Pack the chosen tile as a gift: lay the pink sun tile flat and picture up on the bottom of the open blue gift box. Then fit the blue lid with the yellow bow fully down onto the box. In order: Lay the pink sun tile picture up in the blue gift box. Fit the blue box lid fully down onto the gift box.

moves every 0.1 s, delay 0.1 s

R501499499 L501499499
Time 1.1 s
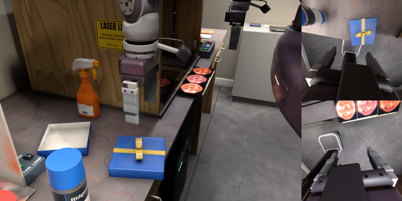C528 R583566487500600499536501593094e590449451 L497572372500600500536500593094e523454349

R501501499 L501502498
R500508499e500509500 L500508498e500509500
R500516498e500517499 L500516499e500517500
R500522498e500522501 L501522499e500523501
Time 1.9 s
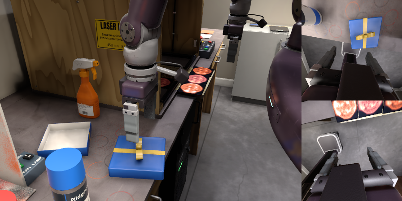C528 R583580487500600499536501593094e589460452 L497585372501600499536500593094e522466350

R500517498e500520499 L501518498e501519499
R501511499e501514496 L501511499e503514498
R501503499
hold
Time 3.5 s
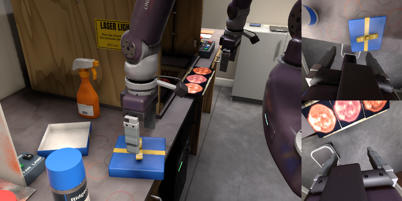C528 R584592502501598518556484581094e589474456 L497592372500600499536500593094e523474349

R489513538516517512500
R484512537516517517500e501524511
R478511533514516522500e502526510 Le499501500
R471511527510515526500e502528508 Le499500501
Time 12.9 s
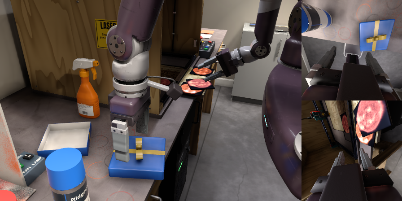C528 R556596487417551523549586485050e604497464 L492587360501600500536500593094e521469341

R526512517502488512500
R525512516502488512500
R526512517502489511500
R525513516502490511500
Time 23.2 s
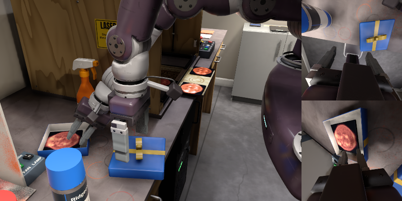C528 R446614402442581491581558510030e522513404 L492587360501600500536500593094e521469341

R516476501500500503500
R513482501499500503500
R507490500
hold
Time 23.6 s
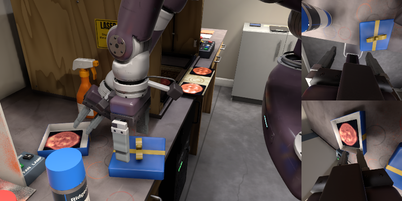C528 R451605402438578491578562509030e527503404 L492587360501600500536500593094e521469341

hold
hold
R503495502500500504500 L501499500500500500466
R504490505499500509500
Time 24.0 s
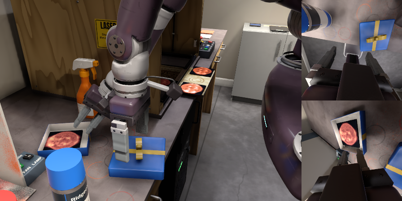C528 R451605402438578491578563509030e527502404 L492587360501600500536500593089e521469341

R505485508499500513500
R507482511499500517500
R516481512498500518500 L501500503502503502500
R527482512498500517500 L501501506504506504500
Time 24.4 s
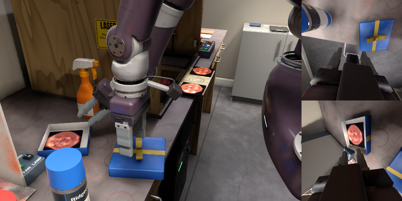C528 R454598406423563490563578508030e531500407 L492587361500600500536500593060e521469341

R539487509499499513500 L501502510506508506500
R549493504499498507500 L501503513508511508500
R553497501499498503500 L501503515509513509500
R553500500500498501500 L501503515509513509500
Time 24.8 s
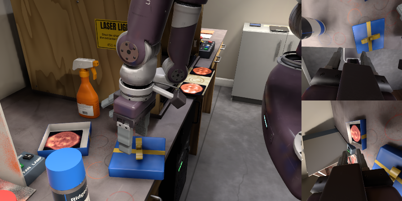C528 R472593410414550488550586507030e537497412 L492588366492599511549495587060e522469342

R553501499500497500500 L500502514508513509500
R554501499 L500502514508513510500
R554500500500497500500 L501502514509513509500
R555500499500497500500 L502502514509513509500
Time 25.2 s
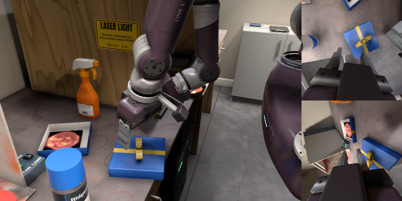C528 R495593410415550486549586509030e543495417 L492590372482595525566493575060e529473339

R554501499499497500500 L502502515510513509500
R551501501 L502502516510513509500
R538501502500498500500 L502502515509513509500e514521489
R524500502500498500500 L502502515509513509500e501511498
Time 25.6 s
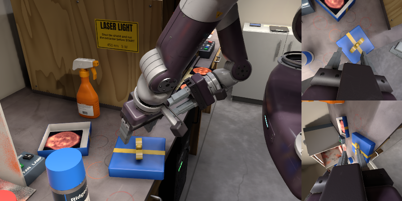C528 R518593410415550483549587510030e551497428 L493592379476588542580494559060e541486330

R511500502 L501502515510513509500e495508501
L500503516510512509500e492509503
L501512517508511508500e487515508
L502521517506509507500
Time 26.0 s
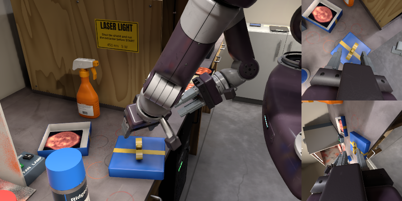C528 R522593411415550482549587511030e555498434 L493594386475578557590498543060e539490330

L502522514504505504500e487520512
R501499499 L502517510e488513512
L501510505
hold
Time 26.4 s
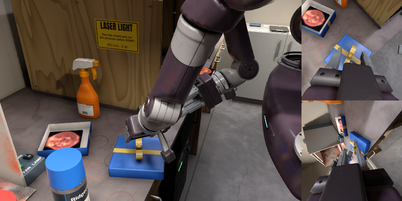C528 R521593411415550481549587511030e555498434 L494603391476575562593500536060e534498335

hold
hold
hold
hold
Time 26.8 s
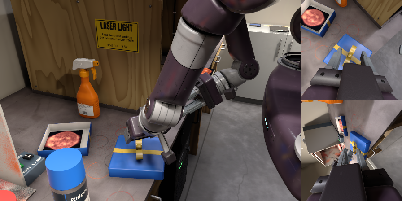C528 R522593411415550481549587511030e556498433 L494604391476575562593500537060e534499336

hold
hold
L502498499
hold
L501499499
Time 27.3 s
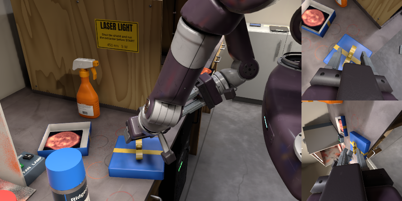C528 R522593411415550481549587511030e555498433 L494603391475575562593500537060e534499336

hold
hold
L501505499e495504504
L501512499e491508506
L500515499e490511507
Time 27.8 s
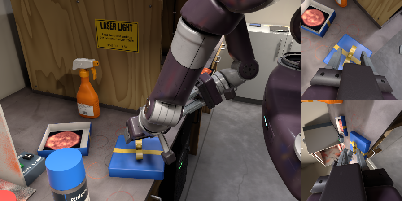C528 R522593411415550481549587511030e555498433 L494604391476575562593500537060e533499336

L500516499e491512506
L500515499501499501500
L501512499e493511505
L501506499e494505504
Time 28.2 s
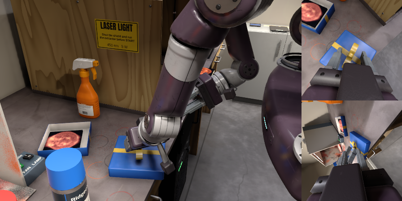C528 R521593411415550481549587511030e556498433 L494612391475574562593500537060e530505339

L501502499500500500500e497502502
Le500501500
hold
hold
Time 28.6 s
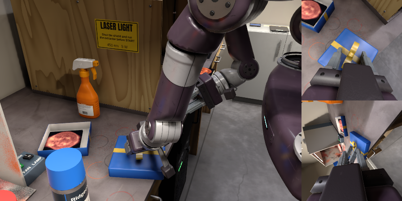C528 R522593411415550481549587511030e555498433 L494614391475574562593500537060e528506340

hold
L500499499500500500460
L500499499500500500460
L501499499500500500460
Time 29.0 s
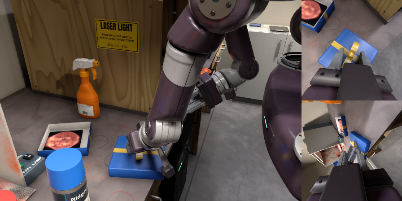C528 R522593411415550481549587511030e556498433 L494614391475574562593500537036e528506340

L501499499500500500490
L501499500500500500491
L501499500500500500491
L501499499500500500491
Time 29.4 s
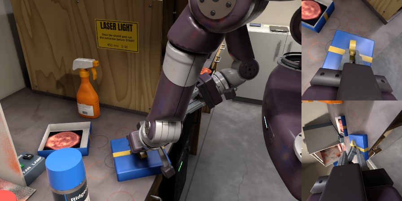C528 R522593411415550481549587511030e555498433 L494613391475574562593500537017e528506340

hold
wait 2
L500488500
L500475500
L497464500
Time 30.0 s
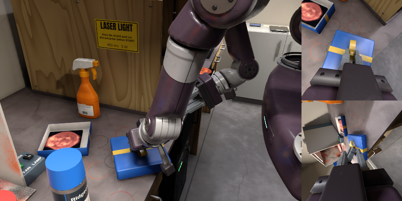C528 R521593411415550481549587511030e555498433 L494610391475574562593500537017e529504339

L491461502500501500500
L475471507500502500500
L459485511500503500500
L451494512500504500500
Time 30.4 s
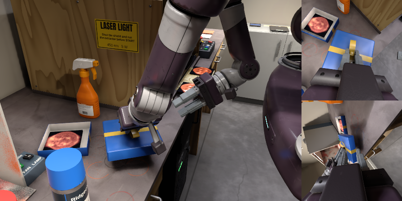C528 R522593411415550481549587511030e556498433 L486597393476574563594500535017e529493338

L449496513501503500500
L450496513501503501500
L451496512500503501500
L451496512500503501500
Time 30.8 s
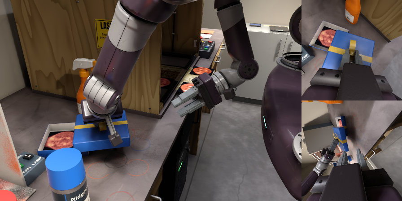C528 R521593411415550481549587511030e555498433 L464596400481574564596500529017e514497341

L450496513501503501500
L450497513501503501500
L452497512501503501500
L462497509501502501500
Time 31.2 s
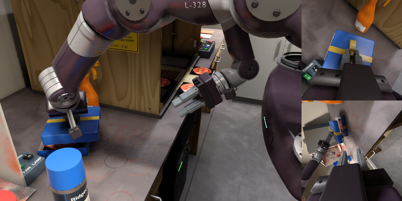C528 R522593411415550481549587511030e556498433 L442596406485574565597499524017e501507343

L474497506
L487496503501500502500
L496497501
hold
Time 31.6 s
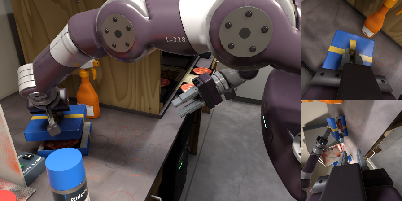C528 R521593411415550481549587511030e556498433 L432595408485574566598501522017e496518344

hold
hold
L504506503498499497500
L506514507497498496500
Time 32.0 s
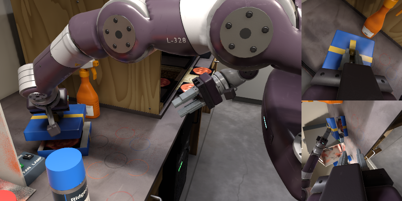C528 R522593411415550481549587511030e556498434 L432596408485574566597500523017e496518344

L506517507498498497500
L505516504499498498500
L503512501499499499500
L502507499
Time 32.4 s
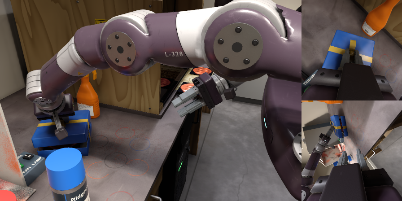C528 R521593411415550481549587511030e556498433 L434603411487577563597496525017e496524347

L504503497
L505500496
L505499496
L506500496
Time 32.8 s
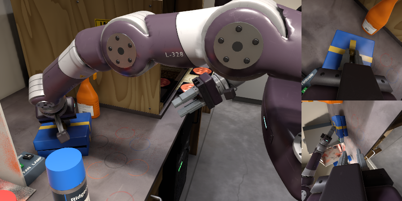C528 R522593411415550481549587511030e556498433 L436605410487577562597496525017e496525347

L504502497501500501500
L503505497502500502500
L502506498503500503500
L502506499503500503500
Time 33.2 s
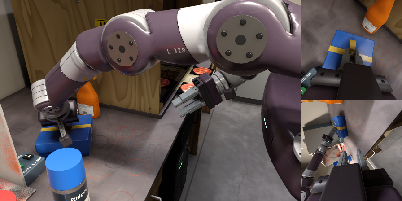C528 R522593411415550481549587511030e556498434 L437607409485575564597498525017e497524346

L502503499502500503500
hold
hold
hold
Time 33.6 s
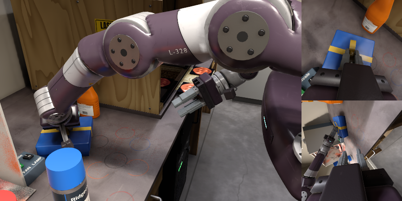C528 R522593411415550481549587511030e556498433 L437608409482573566597501525017e497525345

L501504499
L500509499
L500509500
L501506500
L501503499
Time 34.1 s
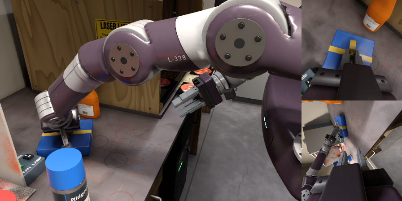C528 R521593411415550481549587511030e556498433 L437611409483573566597500525017e497528346

L501502499
hold
hold
L501500499
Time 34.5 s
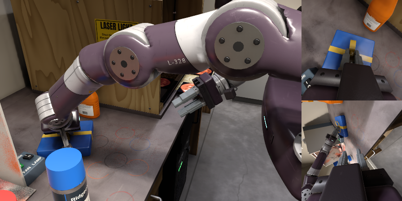C528 R522593411415550481549587511030e556498433 L437612409483574565597500525017e497529346

L501499499
hold
hold
L501499500500500500533
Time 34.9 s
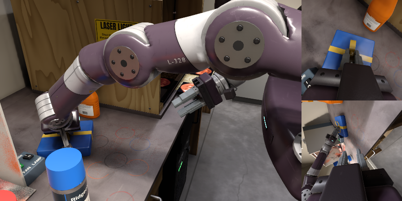C528 R522593411415550481549587511030e556498433 L437612409483574566597500525017e497529346

hold
hold
L500498499501500501500
L501494499
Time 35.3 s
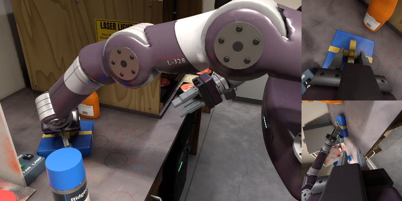C528 R521593411415550481549587511030e556498433 L437612409483574565597500525050e497529346

L501486499
L502477497
Re501500500 L503470494e499469498
L504466489
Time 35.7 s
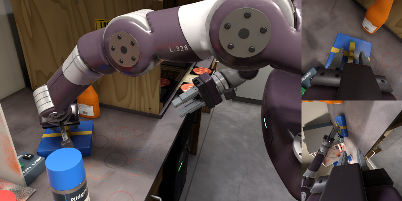C528 R521593411415550481549587511030e556498433 L437605409482573566597501525050e497524345

L505465483
L506470483
L505476486
L503486491
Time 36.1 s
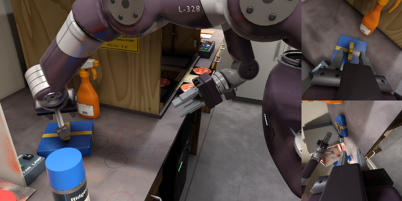C528 R522593411415550481549587511030e556498433 L438592402482573566597501526050e499508342

L502494496
hold
hold
hold
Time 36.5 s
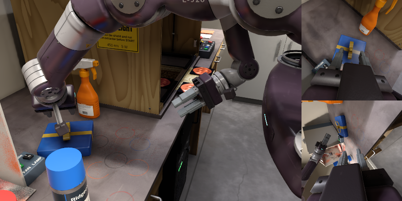C528 R521593411415550481549587511030e556498433 L439590401482573566597500525050e499504340

hold
hold
hold
hold
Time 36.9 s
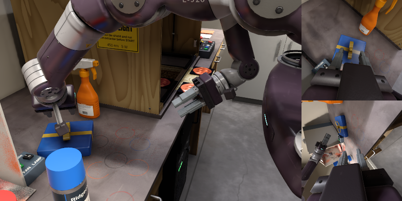C528 R522593411415550481549587511030e556498433 L439589401482573566597500525050e499504340

hold
hold
hold
hold
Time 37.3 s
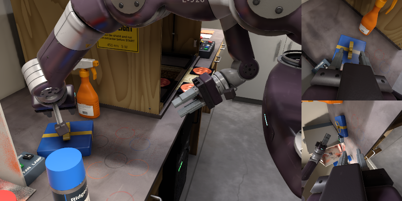C528 R522593411415550481549587511030e556498433 L439589401482573566597500525050e499504340

done
